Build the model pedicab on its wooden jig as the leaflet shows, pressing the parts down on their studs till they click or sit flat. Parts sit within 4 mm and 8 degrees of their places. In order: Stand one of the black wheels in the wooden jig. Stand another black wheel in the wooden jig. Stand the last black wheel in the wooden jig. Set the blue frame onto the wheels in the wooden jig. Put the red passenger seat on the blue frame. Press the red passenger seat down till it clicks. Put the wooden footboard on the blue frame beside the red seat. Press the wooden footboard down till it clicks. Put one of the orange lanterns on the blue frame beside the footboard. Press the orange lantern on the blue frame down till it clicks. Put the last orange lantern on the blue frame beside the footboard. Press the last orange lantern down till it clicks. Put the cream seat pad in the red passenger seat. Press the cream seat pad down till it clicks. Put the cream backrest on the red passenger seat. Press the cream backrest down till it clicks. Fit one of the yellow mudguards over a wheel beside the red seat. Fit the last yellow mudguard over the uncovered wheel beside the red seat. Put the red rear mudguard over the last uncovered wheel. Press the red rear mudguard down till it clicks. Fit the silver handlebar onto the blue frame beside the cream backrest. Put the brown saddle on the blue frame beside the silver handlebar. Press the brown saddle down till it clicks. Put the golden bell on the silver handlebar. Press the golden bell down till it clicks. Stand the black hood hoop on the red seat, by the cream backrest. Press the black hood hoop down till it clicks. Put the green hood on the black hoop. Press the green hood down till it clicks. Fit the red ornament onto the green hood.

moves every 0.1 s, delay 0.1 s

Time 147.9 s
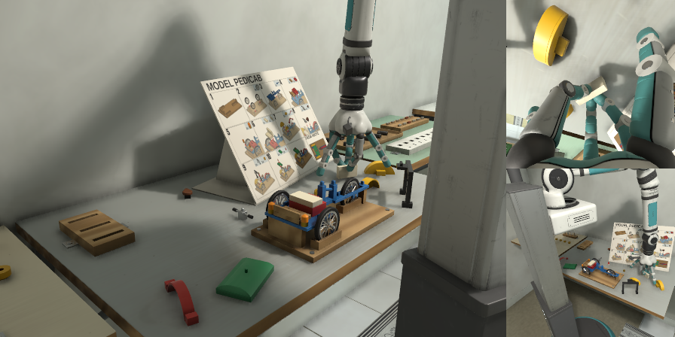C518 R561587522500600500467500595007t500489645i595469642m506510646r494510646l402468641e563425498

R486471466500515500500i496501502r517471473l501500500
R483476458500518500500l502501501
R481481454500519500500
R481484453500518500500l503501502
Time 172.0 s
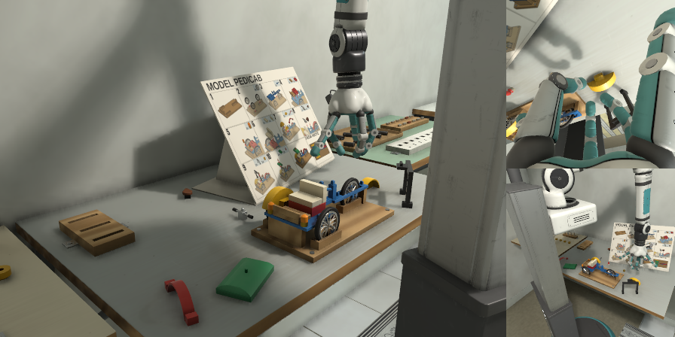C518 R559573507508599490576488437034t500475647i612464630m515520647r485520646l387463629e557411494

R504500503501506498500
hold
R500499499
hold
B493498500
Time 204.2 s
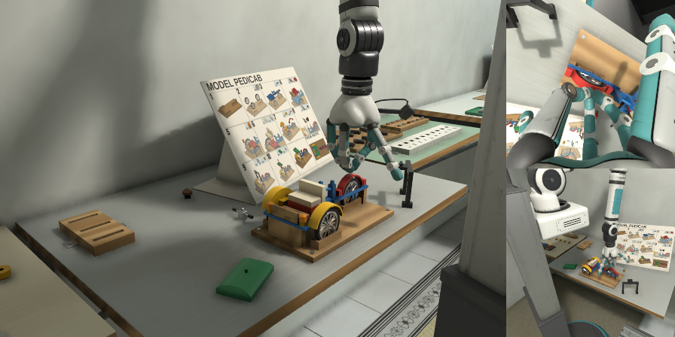C518 R550570467500600500408500460001t500494644i609465632m507506645r493506645l390464632e546406478

R501499499500470500500
R501499500501489500500
hold
hold
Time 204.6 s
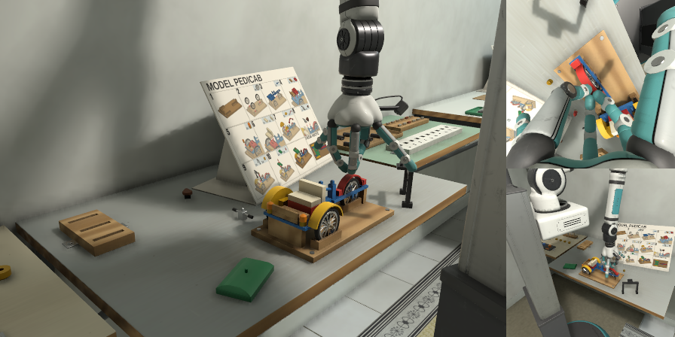C518 R550570467500600501429501430005t500490646i613463629m507508647r493508647l387464629e546406478

R501503499
R501506499
R501509499
R501510500
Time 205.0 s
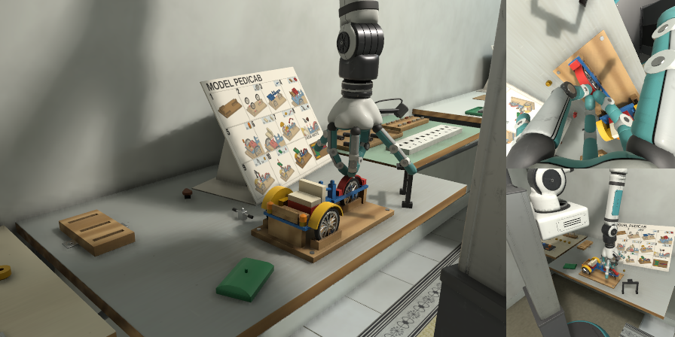C518 R550572467500600501429501430005t500490646i613463629m507508647r493508647l387464629e546408478

R501515500500500500500
R501519500
R501520500t500499501m499502501r501502501
Rt500499501r500502501
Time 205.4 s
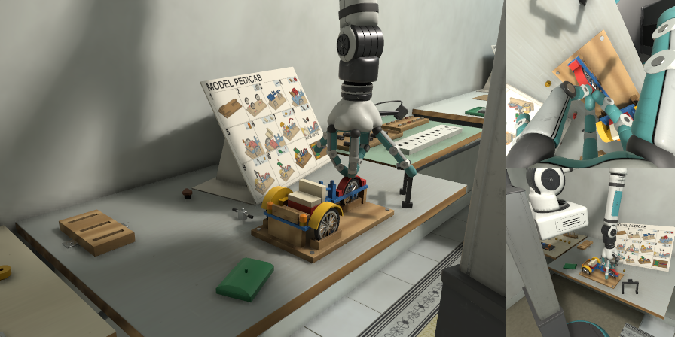C518 R550573467500600501429501430003t500491645i613463629m506507645r494507645l387464629e545409479

Rt500503498i498501502m497499499r502499499l502500502
Rt500508496i494502505m495495497r505495497l505501505
Rt500513492m493492494r507492494l506502505
R501510500t500510495i497501503m494494496r506494496l504501503
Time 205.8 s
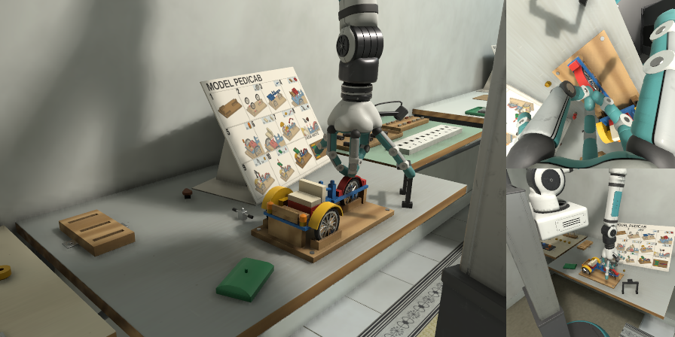C518 R550573467500600501429501430000t500493643i610465632m505505643r494504643l389464631e545410479

R501497500t500502500i501499499m498500500r503500500l499500499
R501488500t500495503i504498496m501504503r500505503l495498496
R502482500t500494503i504499496m501505503r499505503l495498496
R502478499i504499496
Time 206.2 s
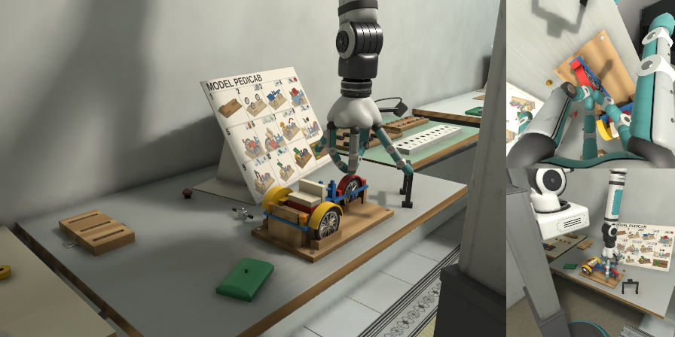C518 R550570468500600501429501430003t500492645i608465634m507507645r493507645l389464631e546407478

R501476499i506498494l499500499
R493476498499496500500i504499496m500501500
R480478497497489499500
R469487496496484499500
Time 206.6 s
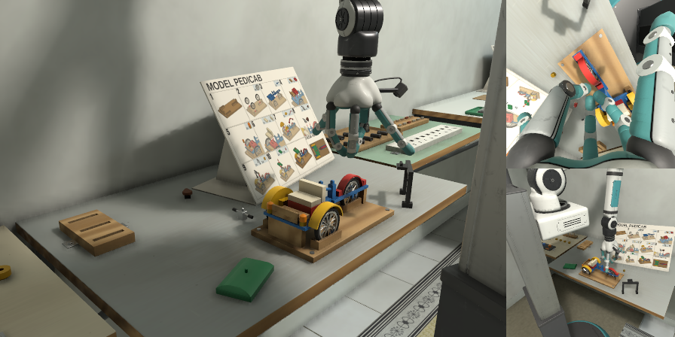C518 R548560467500600500432500427009t500488647i609465632m507510647r492510647l389464631e546397474

R462498495496482499500l498499498
R461506494497482498500
R461509495497483498500
R462511495497483499500l499500499
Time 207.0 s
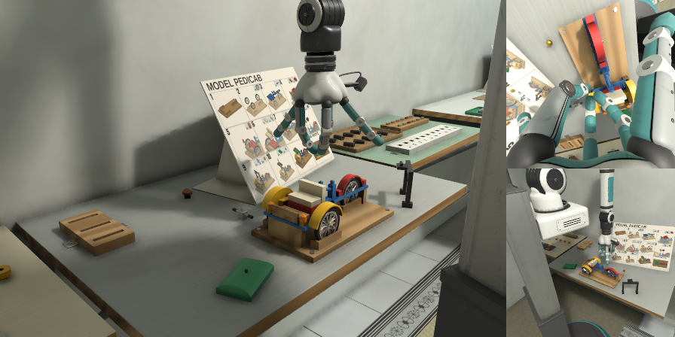C518 R531560465504600495453497412009t500488647i609465633m508510647r492510647l388463630e533395465

R463512494496482501500
R462513494495482502500
R462513495495482502500
R462514495494483503500l498499498
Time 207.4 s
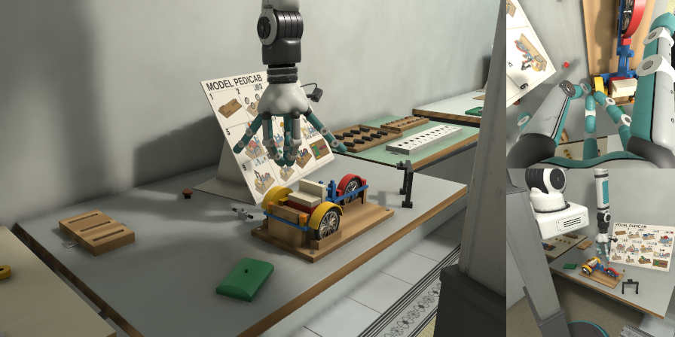C518 R514565463506599490479491403009t500488647i609465633m508510647r492510647l389464631e521401460

R464516496493483504500
R468519496493484505500
R473522497493485505500l499500499
R481522498495488504500
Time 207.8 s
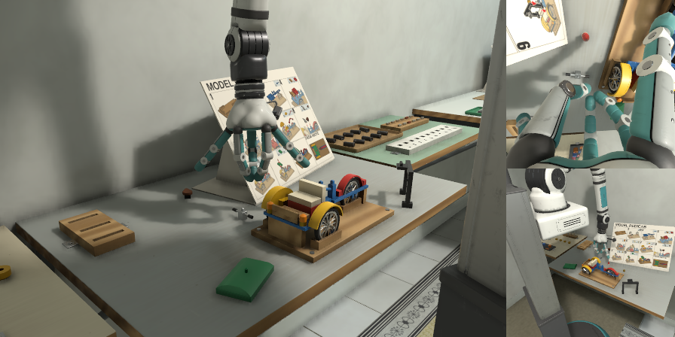C518 R498573460504598481504481402009t500488647i609465633m508510647r492510647l387463629e514411457

R491520499497493503500
R498515499499497502500
R501507500500499501500
hold
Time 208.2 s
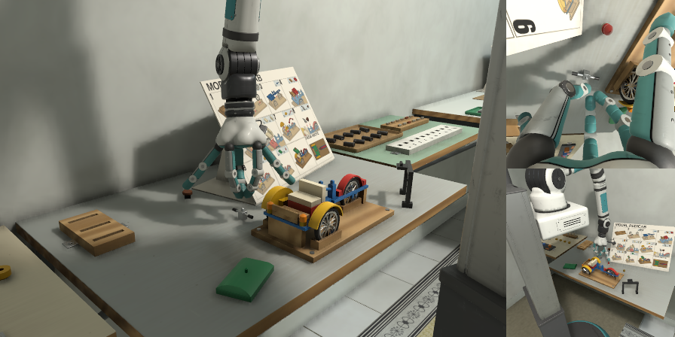C518 R494581460503597477515477404009t500488647i609465633m508510647r492510647l389464631e511421458

hold
hold
R502503500
R502507500
R502511500
